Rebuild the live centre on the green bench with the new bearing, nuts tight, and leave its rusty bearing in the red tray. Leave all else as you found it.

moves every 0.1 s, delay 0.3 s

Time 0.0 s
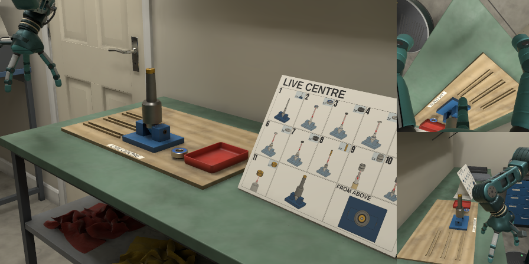C519 R371593646500600500557500582148t500416653i573542653m427542653e385515598

hold
R500497500
R500490500e500490500
R500482500e500481500
R500475500e500475500
R500475499e500475500
R500474499e500475500
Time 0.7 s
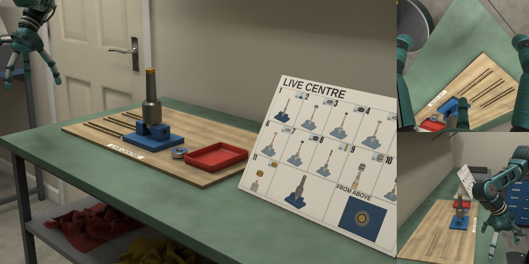C519 R371589646500600500557500582148t500416653i573542653m427542653e385511598

R500477499e500477500
R500481500e500480500
R500489500e500490499
hold
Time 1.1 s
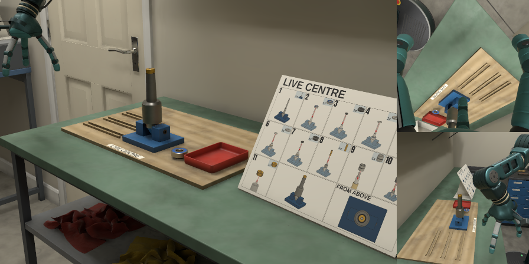C519 R371579646500600500557500582148t500416653i573542653m427542653e385500598

hold
hold
hold
R501500500500499500500
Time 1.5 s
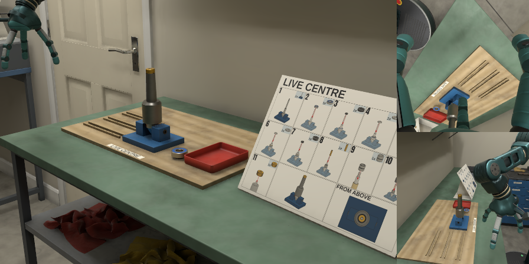C519 R371576646500600500557500582148t500416653i573542653m427542653e385498598

R503502499500495500500t500506500i495497500m505497500
R507505499501489500500t500512500i490494500m510494500
R512513498503480499500t500511500i490494500m510494500
R518523497504472498500t500509500i491495500m509495500
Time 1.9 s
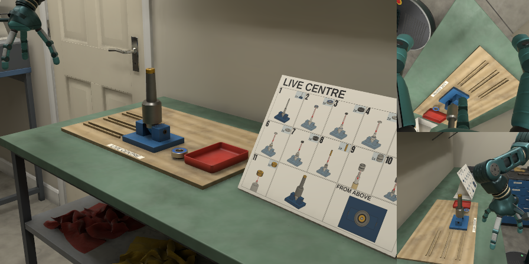C519 R371576646500600500555500584148t500417653i572541653m428541653e385500597

R521532497505466498500t500506500i491495500m509495500
R524536499506462498500t500505500i491495500m509495500
R525537499505461499500t500505500i491495500m509495500e503532490
R526536499505461500500t500507500i491495500m509495500e506545485
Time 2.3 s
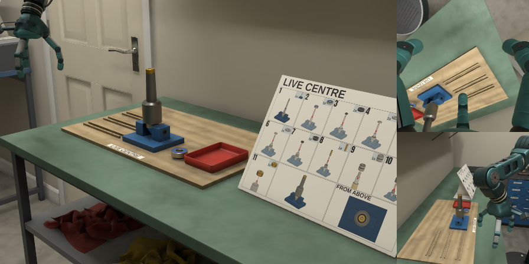C519 R378585645500600505521495598120t500431653i559534653m441534653e386507596

R527535497505461501500t500508500i490495500m509495500e508551480
R528533497505461501500t500508500i490494500m510494500e509545479
R528531496504460501500t500508500i490494500m510494500
R529527496503460501500t500508500i490494500m510494500
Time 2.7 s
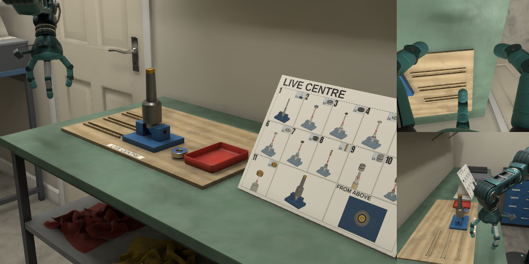C519 R390602644494599512459487590095t500440653i546527653m453527653e388524590

R531520495502460501500t500508500i490494500m510494500
R532511493501460500500t500509500i489494500m511494500
R532494490500462498500t500512500i489494500m511494500
R532478487499466494500t500512500i489494500m511494500
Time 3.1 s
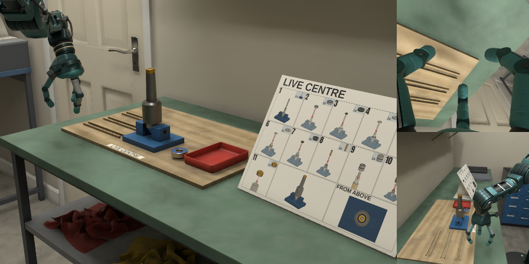C519 R400611643486598510421483559073t500449653i536521653m464521653e393537583

R529463484498473492500t500513500i495497500m505497500
R526453483498480490500t500513499i496498499m504497499
R523447484499486490500t500505499i494496498m506496498
R522446486499491490500t500517493i476486487m525486487
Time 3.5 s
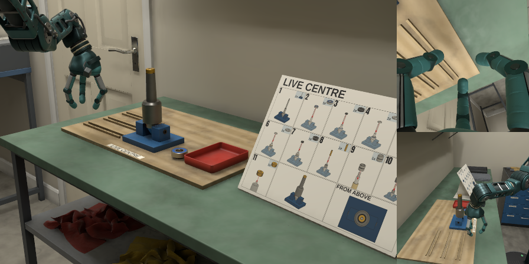C519 R414604637489599502402489516046t500463653i524514653m475514653e397548574

R523446487499495491500t500504500i499500500m501500500
R526446488499498492500t500512496i488493494m512493494
R532450490499500494500t500496503i512507506m487507506
R539457492499502496500
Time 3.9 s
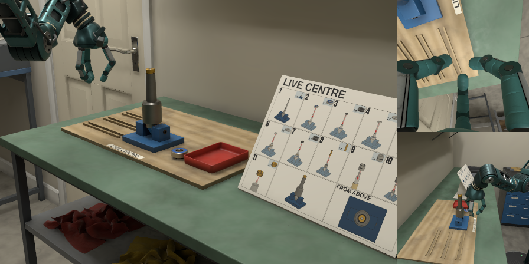C519 R424582631503600500400503501013t500478649i510506647m490506647e398550571

R549470495500505500500t500494503
R555484499500507503500
R555497501500509506500
R548506502501511506500
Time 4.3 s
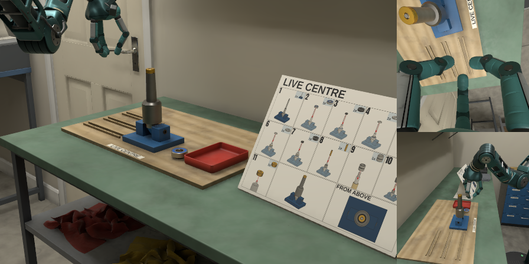C519 R440564628508600500400508504032t500475652i520512652m479512652e405545575

R535508501501511504500
R520505500501509502500
R508501499501506500500
R501500500
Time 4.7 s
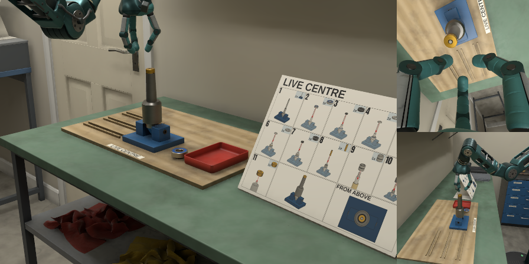C519 R460565628500600499402500519034t500474652i522513652m478513652e419537577

R499500500
hold
hold
B494500495
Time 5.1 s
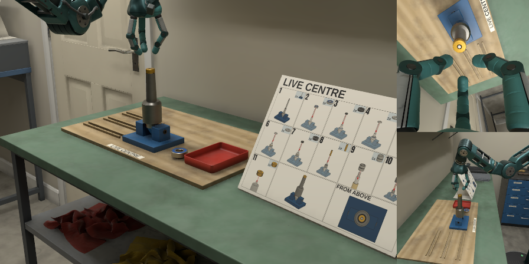C519 R461565628500600500403500523035t500474652i522513652m478513652e420536578

B486500489
B483500486
R498497496500500500500
hold
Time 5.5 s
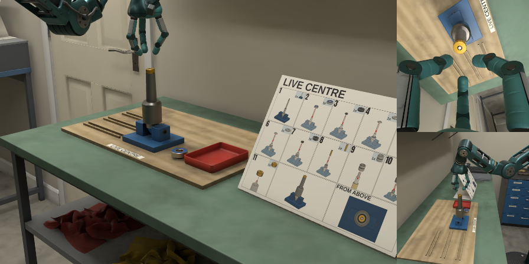C519 R462566626500600500403500524035t500474652i522513652m478513652e420536575

hold
hold
hold
hold
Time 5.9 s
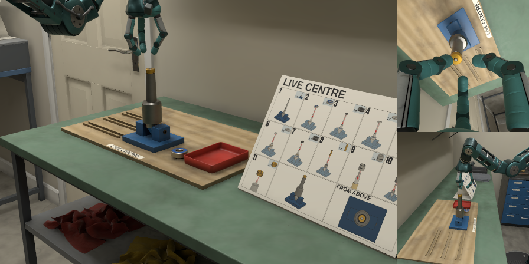C519 R462565621500600500403500526035t500474652i522513652m478513652e420536572

hold
hold
hold
hold
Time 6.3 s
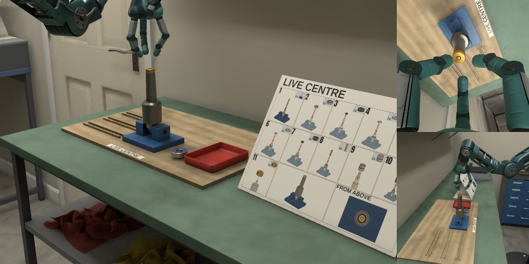C519 R462565621500600500403500526035t500474652i522513652m478513652e420536573

R503503506500502500500
R505504508500505500500
R505509508500509500500
R504515506500511500500
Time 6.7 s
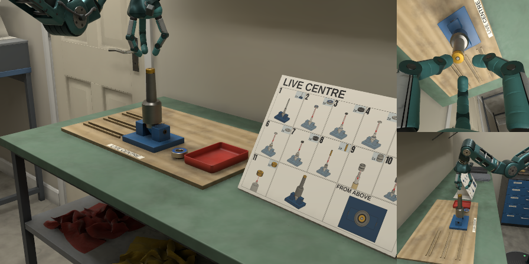C519 R463566623500600500404500528035t500474652i522513652m478513652e420535573

R502517504500510500500
R502514502500506500500
R501508501500503500500
hold
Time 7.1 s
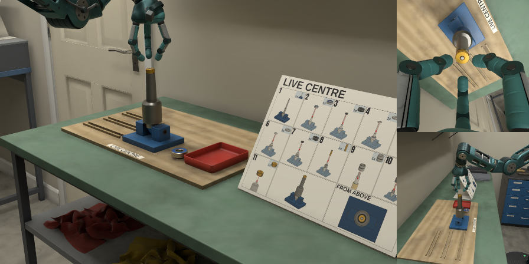C519 R464571625500600499408500539035t500474652i522513652m478513652e421531575

hold
hold
R499507499t500502500i499499500m501499500
R499514499t500506498i492495497m509495497
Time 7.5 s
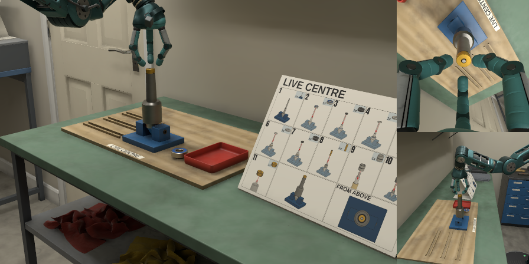C519 R465573625500600499409500542035t500474652i522513652m478513652e421531575

R499516499t500502500i499500500m501499500
R500512500
R500507500t500498501
hold
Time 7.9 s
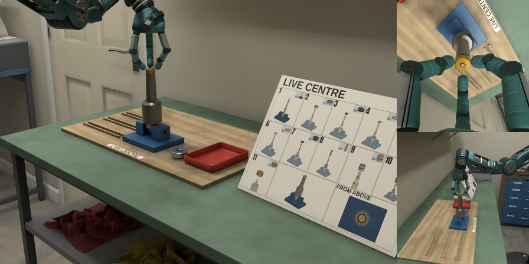C519 R464577625500600499409500542025t500478651i518510651m482510651e420533574

hold
Rt500502500i498499500m502499500
Rt500504500i496498500m504498500
Rt500504500
Rt500504500i496498500m504498500
Rt500499500i499500500m504498500
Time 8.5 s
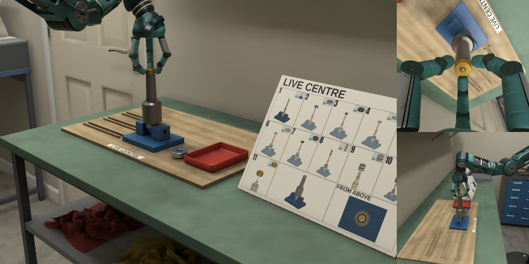C519 R464579625500600499409500542029t500477652i520511652m480512652e420533574

Rt500499500m504498500
Rt500509496i488493494m511494494
Rt500527485i468482477m530483477
R500500500500499500500t500535478i460477465m539478464
R500499500500492500500m537478466
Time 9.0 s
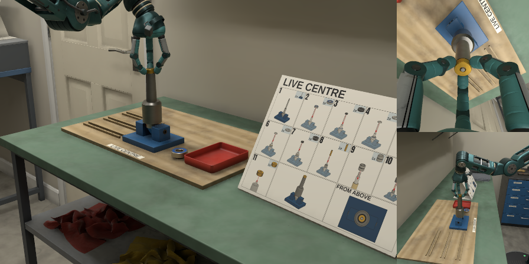C519 R464579625500600499409500542023t500479653i518510653m484509653e420533574

R500499500501484500500t500536475i458476460m540477460
R500499500501475500500t500539471i455474453m543475453
R500499500500467500500t500542466i453473445m546474446
R500499500500456500500
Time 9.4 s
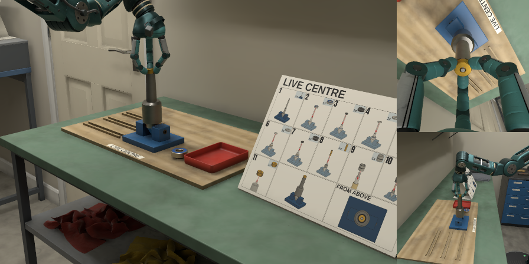C519 R464579625500600499406500535018t500482651i516509652m486508651e420535573

R500499500500448500500i453473446
R500499500501444500500t500540469i454474449m544475450
R500499500501446500500
R500498500501465499500t500541467i453473446m545474447
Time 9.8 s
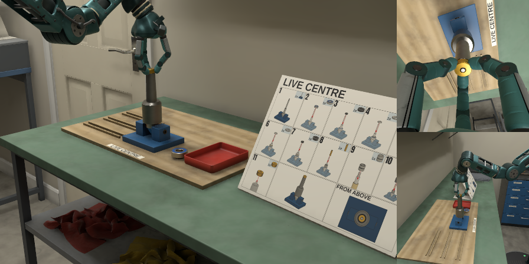C519 R464579625499600499401499484017t500483651i515509651m486508651e419544566

R501499500501486499500
hold
hold
Rt500533478i459477463m539478464
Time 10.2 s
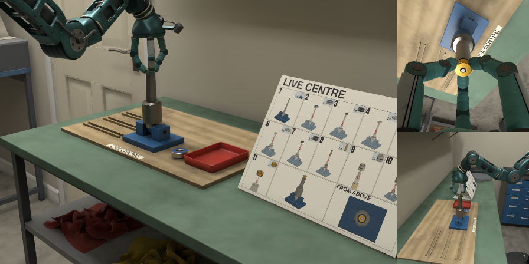C519 R464579625501600500429500430017t500483651i515509651m486508651e420548561

Rt500512494i483491491m516491491
Rt500499500i500500501m500500501
Rt500499500i501500500m499500500
Rt500499499i501500499m499500499
Rt500499500i501500499m499500499
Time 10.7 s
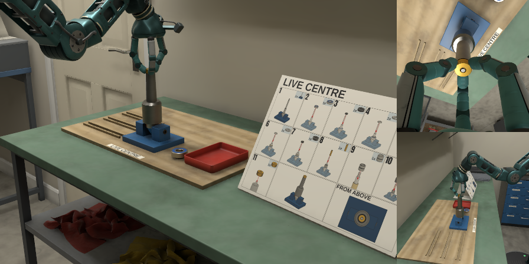C519 R464579625501600500429501430019t500482651i516509652m485508652e420548561

R500500500t500494500i504503499m495503499
R500500500t500490501i508505500m490505500
Rt500493501
Rt500496501m495503501
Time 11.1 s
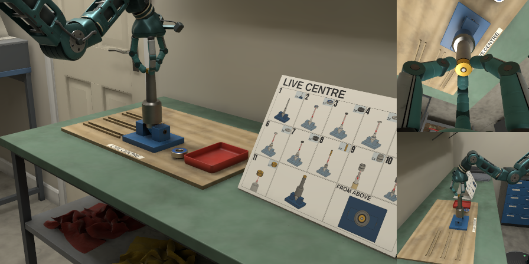C519 R464579625501600500429501430024t500480651i519511652m483510652e420548561

Ri501501501
R500500500499499500500
R499501499500498499500t500499500
R499502499506498495500
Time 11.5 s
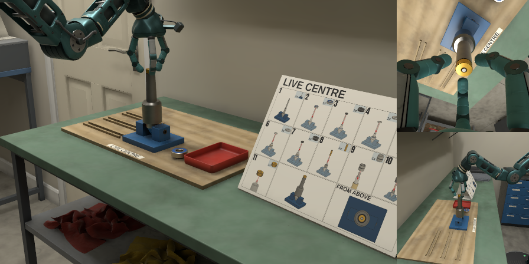C519 R464579625501600500428501430043t500471652i526515652m474515652e420548561

R498505498511499490500
R497505497514500486500
R496505496514501486500
R496505496514500486500
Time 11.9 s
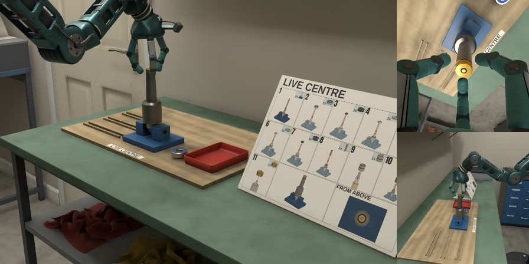C519 R464580625508599508430511429043t500470652i526515653m474515652e417553557

R497506497514500486500
R497506497514500485500
R496505497514500486500
R490503497509500491500
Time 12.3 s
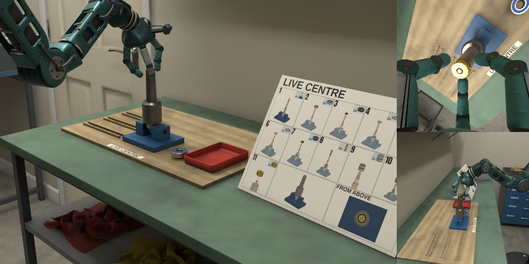C519 R463582624527592527435538434043t500470652i526515653m474515652e408563544

R485501498
R484500498
R486501495t500505499
R489501490t500507499
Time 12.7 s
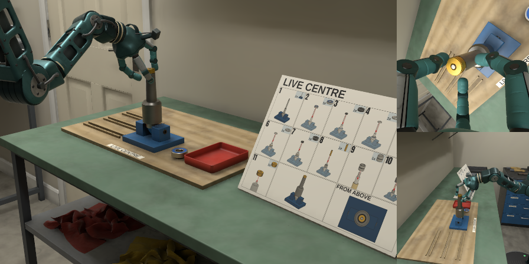C519 R460583624539583539441555441045t500466653i526515653m474515652e402568535

R492501486t500508498
R498501483t500509498
R505500483t500508498
R513501485
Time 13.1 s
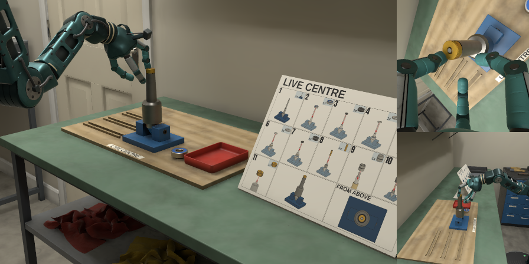C519 R455583622539583539442555440045t500467653i526515653m474515652e399570532

R517502491
R515501499t500497501
R513500505t500493502
R510500510t500490503
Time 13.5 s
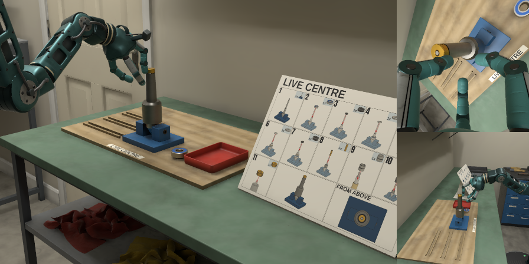C519 R458583616539584539441555440038t500477651i526515653m474515652e399570529

R506500515t500488503
R501500518t500487504
R495500521t500485504
R487499520t500488503
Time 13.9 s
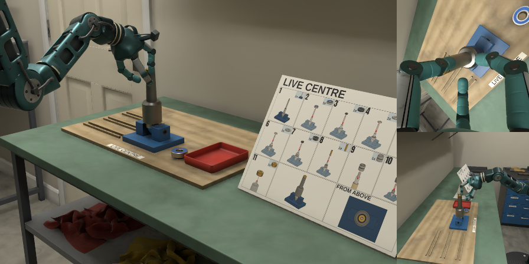C519 R463583617540584538441555441037t500479650i526515653m474515652e401569531

R483500513
R484500502t500499500
R488499494t500505499
R493499490t500507499
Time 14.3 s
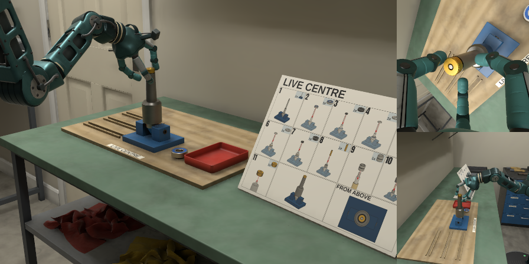C519 R460583624539584538441555441048t500463654i526515653m474515652e401568535

R496500488t500508498
R501501485t500508498
R506500483t500508498
R513500484t500506499
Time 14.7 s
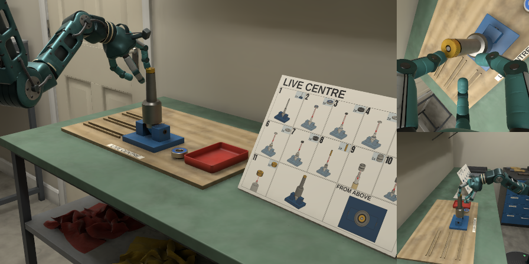C519 R455583622538584539442555440046t500465654i526515653m474515652e399570532

R519501486
R519501495t500499500
R515501505t500496501
R509501512t500494502
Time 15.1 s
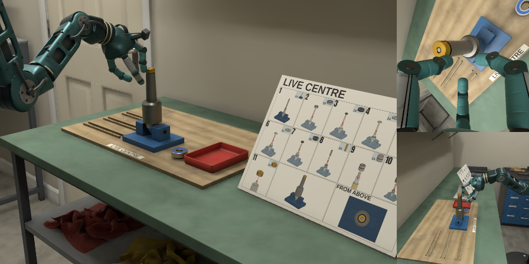C519 R459582616539584539441555440038t500477651i526515653m474515652e399570529

R503500515t500494502
R497499517t500492502
R493499518t500491502
R487500518t500494502
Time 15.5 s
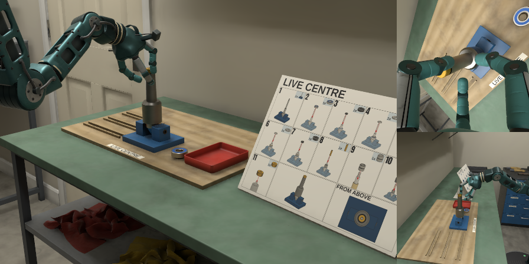C519 R463583618539584538441554441039t500476651i526515653m474515652e402569532

R483500512
R483500503t500503500
R487499494t500504499
R492499489t500504499
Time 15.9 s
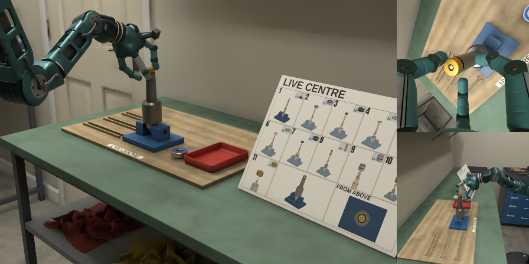C519 R460583624539584538441554441046t500465654i526515653m474515652e401568535

R496500487t500505498
R502501485t500505498
R507501484t500505498
R513500484
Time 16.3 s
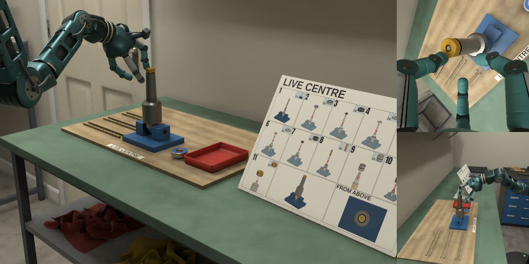C519 R455582622538584539442555440045t500467653i526515653m474515652e399570532

R518501487
R519500497t500498501
R515500505t500496502
R510501512t500493503
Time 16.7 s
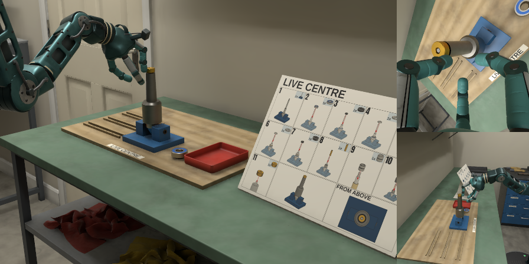C519 R459582616539584539441555440039t500476650i526515653m474515652e399570529

R505501515t500492503
R499500518t500491503
R493500519t500491503
R487500517t500495502
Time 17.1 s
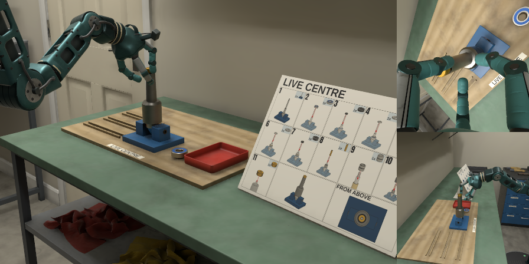C519 R463582617539584538441554441039t500475651i526515653m474515652e402569532

R484500510
R484499502t500503499
R488499495t500504499
R492499490t500505498
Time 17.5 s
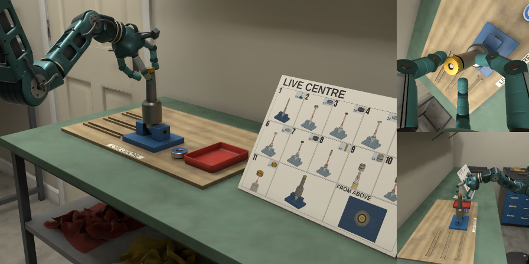C519 R460583624539584538441554441047t500464655i526515653m474515652e401568535

R496500487t500506498
R501500485t500507498
R506500484t500506498
R513500484t500504499
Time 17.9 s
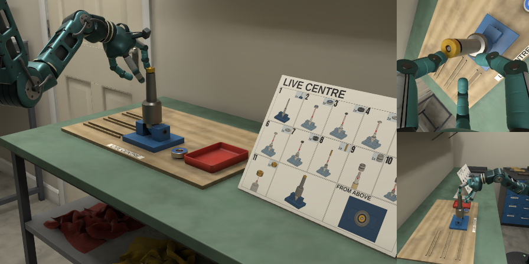C519 R455582622538584539442555440045t500466654i526515653m474515652e399570532

R518501487
R519500497
R515500505t500496501
R510501511t500493502
